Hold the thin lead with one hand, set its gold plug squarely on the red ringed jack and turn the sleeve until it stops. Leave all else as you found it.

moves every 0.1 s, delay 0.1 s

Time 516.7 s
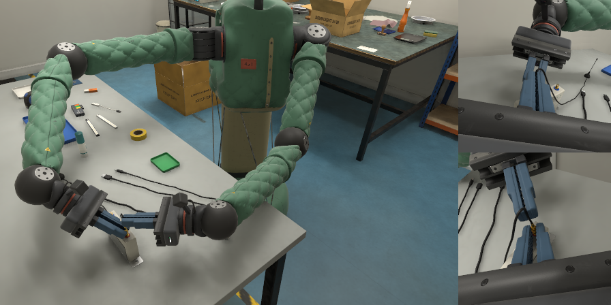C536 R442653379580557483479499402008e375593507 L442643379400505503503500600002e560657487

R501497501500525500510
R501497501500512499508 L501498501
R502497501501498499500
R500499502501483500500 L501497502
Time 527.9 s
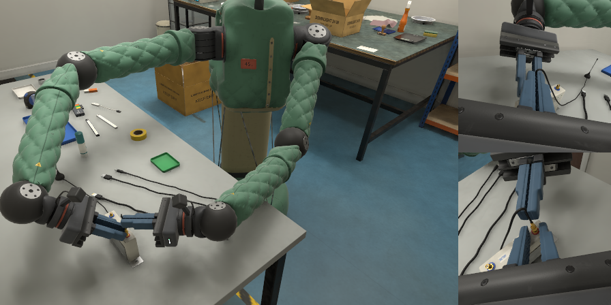C536 R442653378579557520524500403016e386596496 L441643378400504503503500600002e560656487

R502496503500488500500
R499497504500504501500 L500497504
R501497503500515501500 L501497503
R502497502500525501500
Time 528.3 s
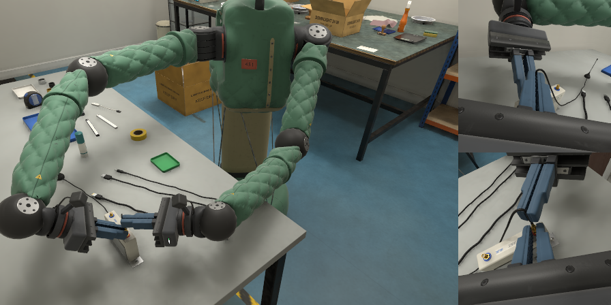C536 R442653378577557529536499407007e396597488 L441643379400504503503500600002e560657487

R502497502501534500500 L503497501
R502497501501540500500e456493541
R502498501501542500500
R501497501501539500500 L501498501
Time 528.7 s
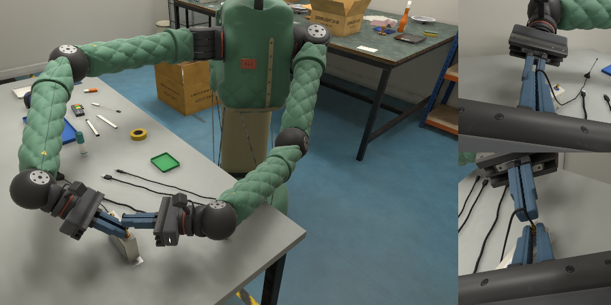C536 R442653379581558489487499401007e377594505 L442643379400505503503500600002e560657487

R501497501501531499500
R501497501501519499500
R502497501500509499500 L502498501
hold
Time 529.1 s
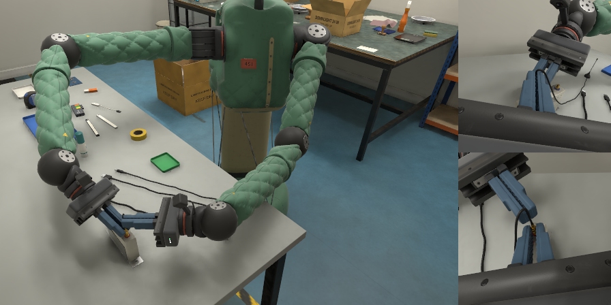C536 R442653379571557460451500413007e366589518 L442643379400505503503500600002e560656486

R501497501 L501498502
R502497501 L501498502
R501497501500500500510
R501497501500499501508
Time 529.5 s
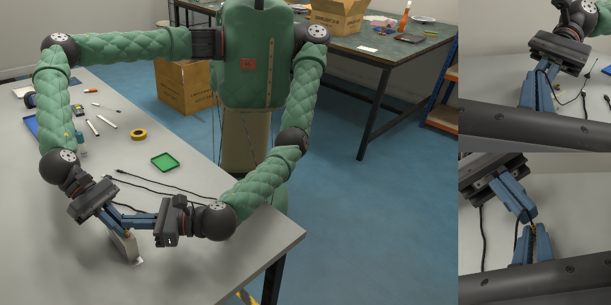C536 R442653379571557459450500413007e366589519 L442643378400504503503500600002e560656486

R501498501500496501500
R502498501500486500500e516509478
R502499501500473500500 L501498502
R502498500500462500500
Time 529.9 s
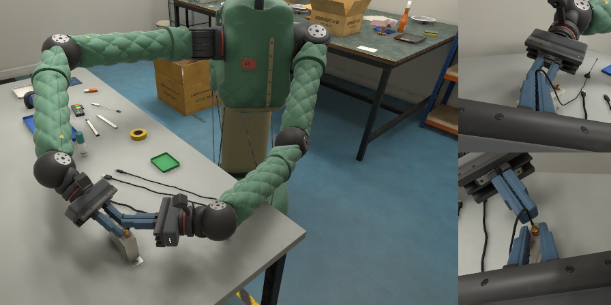C536 R442653379576557469463500407015e367590517 L442643379400505503503500600002e560656486

R502500501500458500500
R502499502500456500500e567521436 L502498502
R502498503500458500500
R502496503500465500485
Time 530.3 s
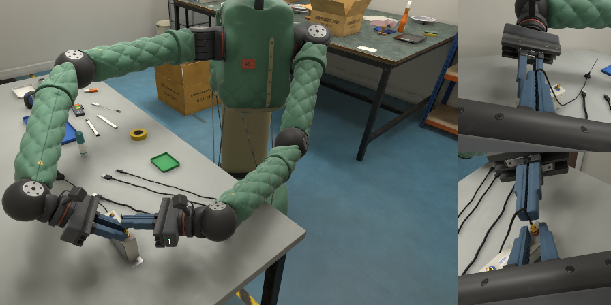C536 R442653378580557516520499402015e384596498 L441643379400504503503500600002e560656487

hold
R500498503501499501500
R499498502500512501500 L500497503
R501498502500522501500e476499516 L502498502
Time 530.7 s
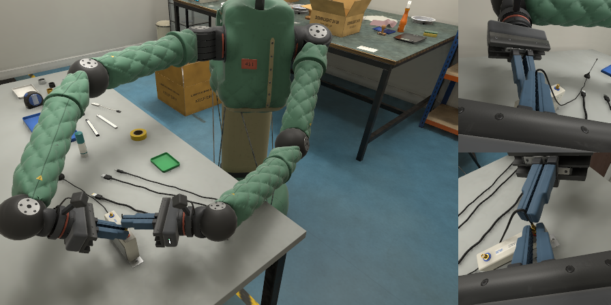C536 R442653379576557531538500407008e397598488 L441643379400504503503500600002e560657487

R501498501500532501500 L502498501
R501498501501539500500
R501498501501543500500e456492544
R501498501501540500500
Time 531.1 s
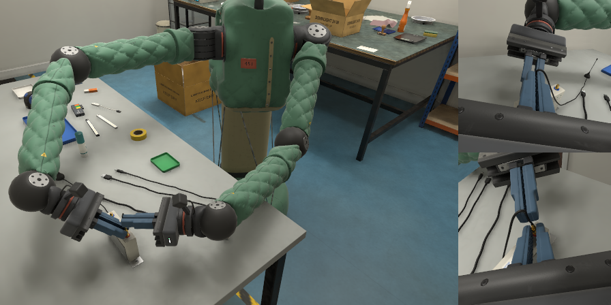C536 R442653379582557492492499400008e379595503 L441643379400505503503500600002e560656487

R500498501501533500500 L502498501
R500497501501523499510
R501497501501509500508
R501498502500496500500
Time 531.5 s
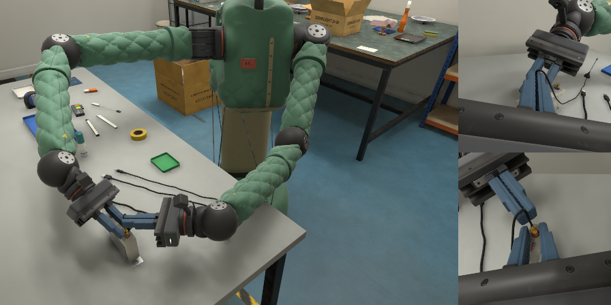C536 R443653378572557461452500412018e367590518 L442643378400504503503500600002e560656486

R499498503500480500500
R498498503501468500500e532517460
R501497502500459500500 L501498502
R503497501500455500500
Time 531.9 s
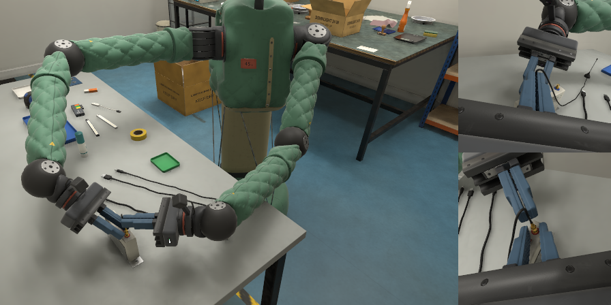C536 R442653379580558485481500402016e371592512 L441643379400505503503500600002e560656487

R504499501500456500500 L503498501
R503498502500460500485
R502497503500474500500
R502497503501492500500e532508478 L501497503
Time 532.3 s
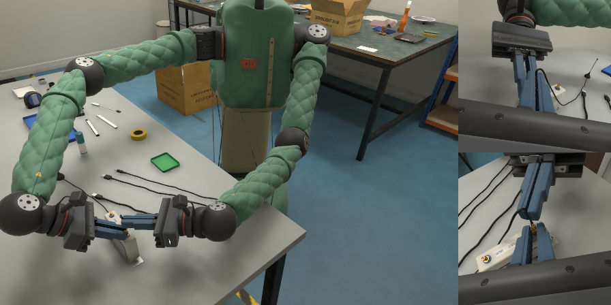C536 R442653378576557531539499408008e394598490 L441643378400504503503500600002e560656487

R501497503500507501500
R502497503500516501500
R503497502500527501500
R503497501500536500500 L502498501
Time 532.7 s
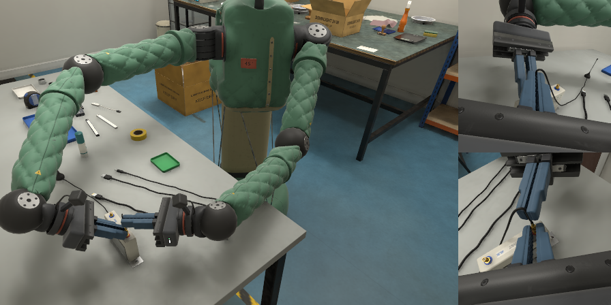C536 R442653378580558517521500402007e387596495 L441643379400505503503500600002e560657487

R503497501500542500500e453496544
R503497501501543499500
R503497501501537499500e473491531
R502497501501529499510 L501498501
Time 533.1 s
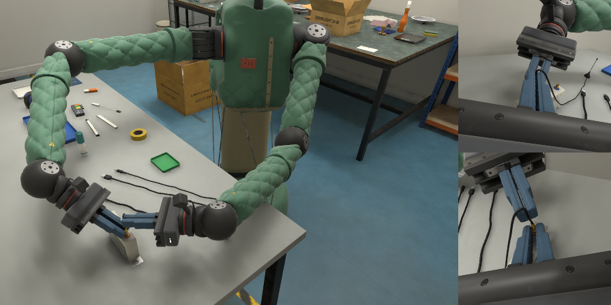C536 R442653379578558475470499405008e372593511 L442643379400505503503500600002e560656487

R503497501501516500508
R503497500500504500500
R500498501500487500500 L500498502
R498498503500473500500
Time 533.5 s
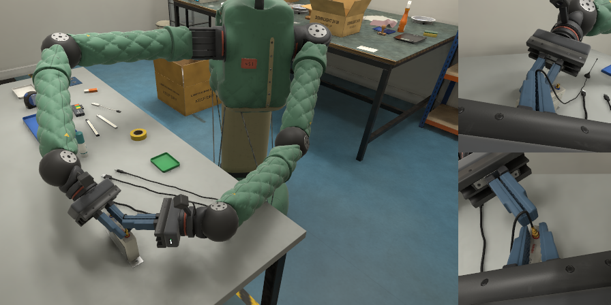C536 R443653378572558462454499411016e367589518 L442643378400504503503500600002e560656486

R499498503501463499500e539522453
R502498502500457500500 L501498502
R503498501500456500500e569518434
R504497501500458500500 L503497502
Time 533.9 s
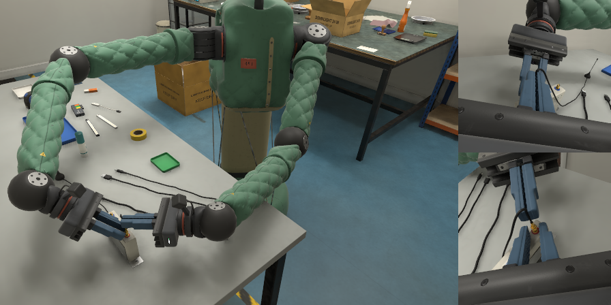C536 R442653379582558504505499400016e378595504 L441643379400504503503500600002e560656487

R504496502500466500485
L502497502
R501497503500498501500
R501497503500512501500
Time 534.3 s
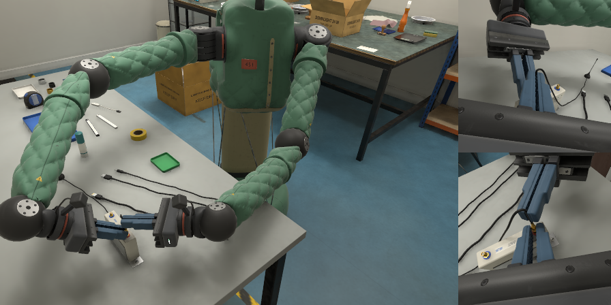C536 R442653378575557533541500409008e398598487 L441643379400504503503500600002e560657487

R502498502500522500500
R502498502500532500500e461497530
R502498501501539501500
R502498501501543501500
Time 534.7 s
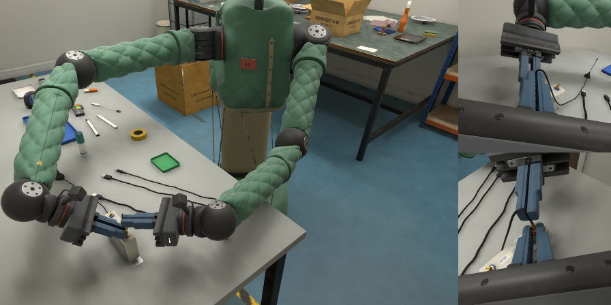C536 R442653379582557505507499400007e384596498 L441643379400505503503500600002e560657487

R502498501501541500500e465491539
R501498501501534499500 L501498501
R502497501501523499510
R503497500500509499508 L502499501
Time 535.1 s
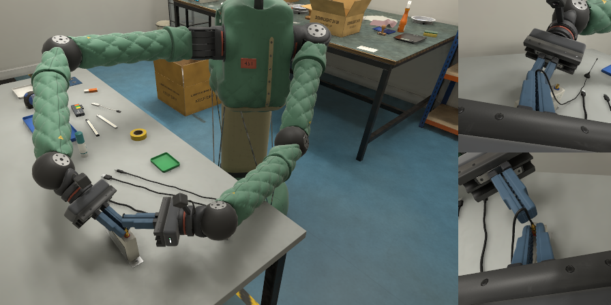C536 R442653379573558464456499410007e368590516 L442643379400505503503500600002e560656486

R502498501500495500500 L502498501
R499498502500480500500 L500498502
R499497503500468500500 L499497503
R500498503501460500500e548517445
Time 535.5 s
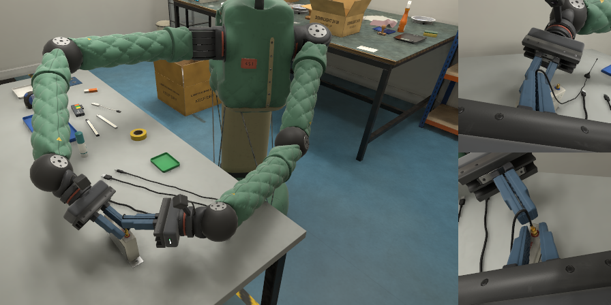C536 R442653378577557473468499405015e368592515 L441643378400504503503500600002e560656486

R503498502501455500500 L502498502
R505496501500456500500 L504498501
R504498502500459500485
R502497502500473500500 L502497502
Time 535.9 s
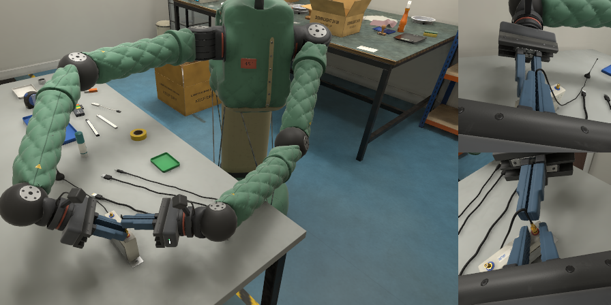C536 R442653378579557522527500404015e387597495 L442644378400504503503500600002e560656487

R501498503500491501500
R499497503500508501500 L499497503
R501497502500517501500e484500512 L501497502
R502498501500527500500
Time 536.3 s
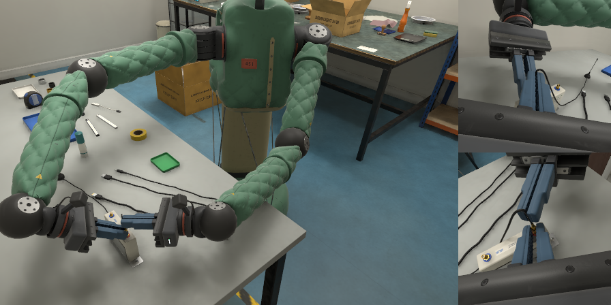C536 R442653379577557528534500406007e395599488 L441643379400504503503500600002e560656487

R502498501500536501500 L504498501
R501498501501542500500e453494544 L503498501
R501498501501542500500
R500497501501537500500 L501498501
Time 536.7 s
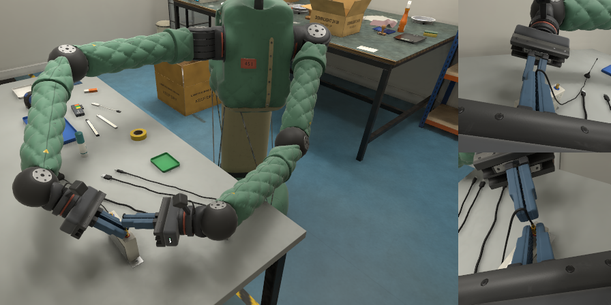C536 R442653379581557486484499401008e376595506 L442643379400505503503500600002e560656486

R501497501501529500500
R501497501501517499500
hold
R500497501500502500500
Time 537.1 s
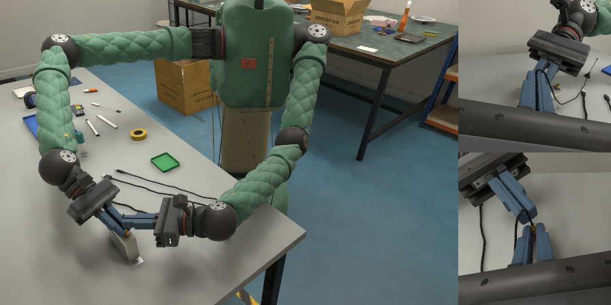C536 R442653378571557460451500413007e366590518 L442643378400504503503500600002e560656486

hold
R501497501e506503491 L502498502
Re506502492
hold
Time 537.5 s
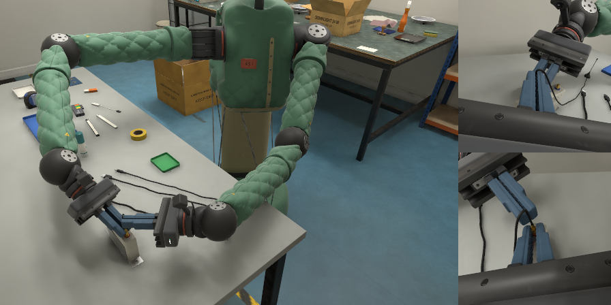C536 R442653379571558459450500413007e366590519 L442643379400504503503500600002e560656486

hold
R500497501
L501498502
L501498502
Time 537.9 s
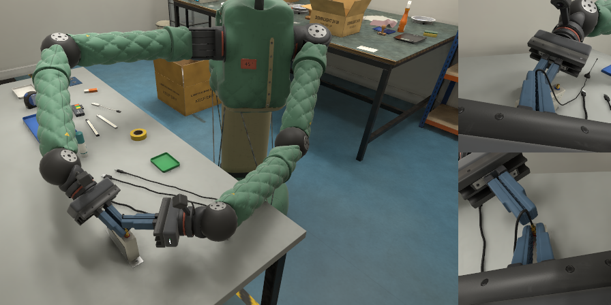C536 R442653379571558460451500413007e366589519 L442643379400504503503500600002e560656486

hold
hold
R500497501500498500510
R501497501500494500508
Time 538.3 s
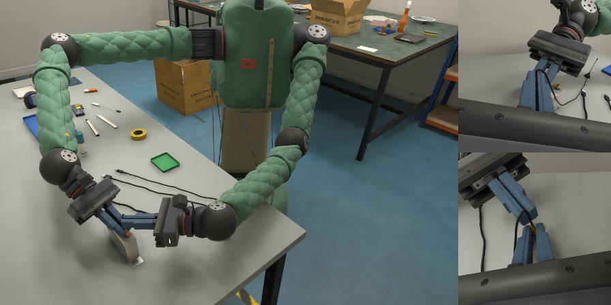C536 R442653379571558460451500413007e366589519 L441643379400504503503500600002e560656486

R501498501499482500500 L502499501
R501499501499470500500e530518461
R502499501500461500500e547513445
R503498501500457500500
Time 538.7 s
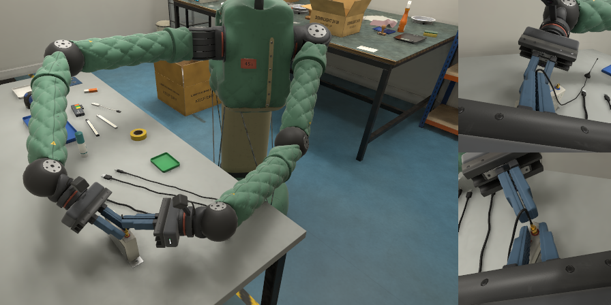C536 R442653378580557482478500402015e371593512 L442644378400504503503500600002e560656486

R503497502500455500500 L502498502
R501498503500459500500
R502497503500470500485
R502497503501488501500
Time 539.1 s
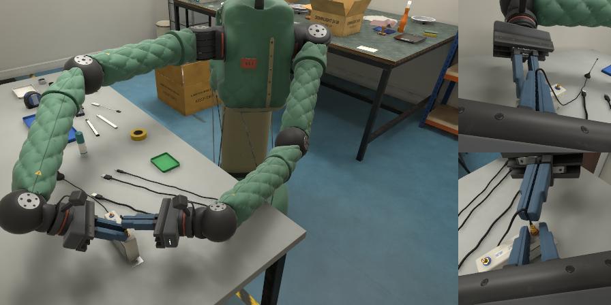C536 R442653378576557532539499408015e397598487 L442644378400504503503500600002e560656487

R500497503501504501500
R501497502500515500500e488502508
R502497501500525500500
R502497501500534501500
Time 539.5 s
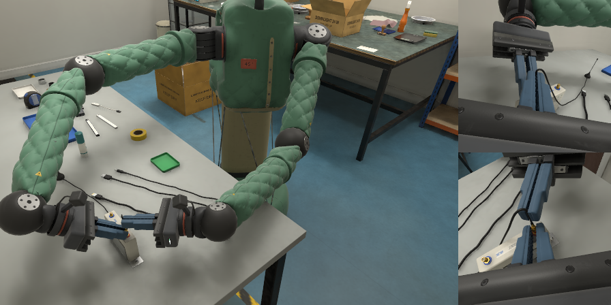C536 R442653379579557523528499404008e393597490 L442644378400504503503500600002e560657487

R502497501500540501500e454493542
R502497501501544500500
R502497500501539499500e470491534
R501497501501531499500 L501499501
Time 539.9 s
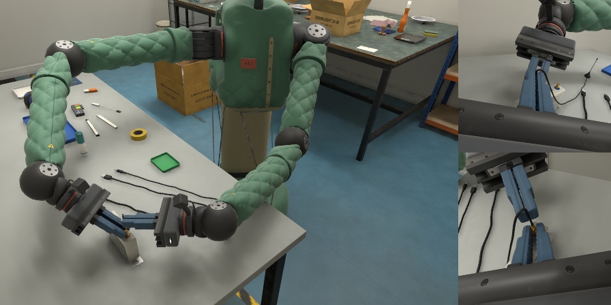C536 R442653378578558477473499404008e373592510 L442643379400504503503500600002e560656486

R501497501501519499510
R501497501500506499508 L501499501
R501497501500490500500
R499498503500476500500e522516470 L500498503
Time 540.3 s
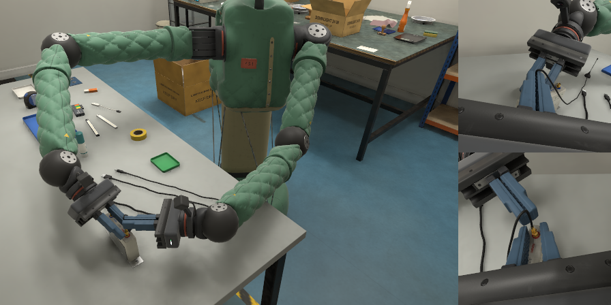C536 R443653378574557464456499410017e368590517 L442644378400504503503500600002e560656486

R500497503501464500500
R501498502500458500500
R503498501500455500500 L502498502
R504498501500458500500e575520435 L503498501
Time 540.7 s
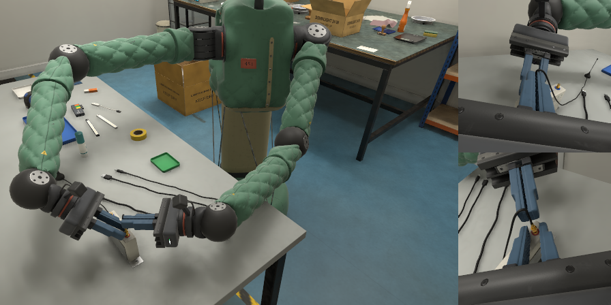C536 R442653378582557501502499400016e377594505 L442644378400504503503500600002e560656486

R504497502500463500485e577518441 L502498502
R502496503500478501500
R501497503501496501500
R500497502500511500500 L500498503
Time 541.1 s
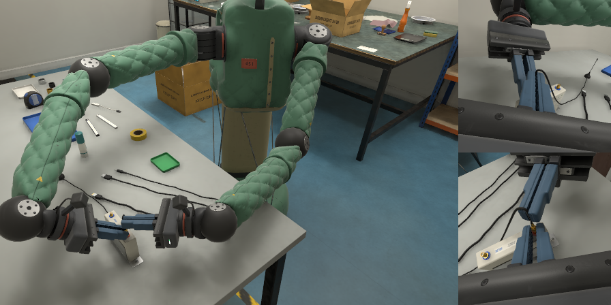C536 R442653379575557534541500409008e398597487 L441644378400504503503500600002e560656487

R501497501500520500500 L502498502
R502497501500530501500
R502497501501538501500e455493540
R502497501501543500500
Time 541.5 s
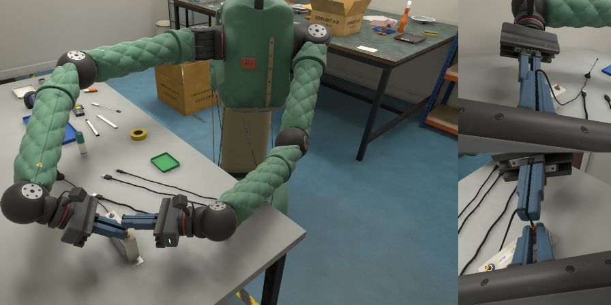C536 R442653379581558507510499400008e386596496 L441644379400504503503500600002e560656487

R502497500501542500500
R501497501501535500500 L502499501
R501497501500525499510e487492517
R501497501500512499508
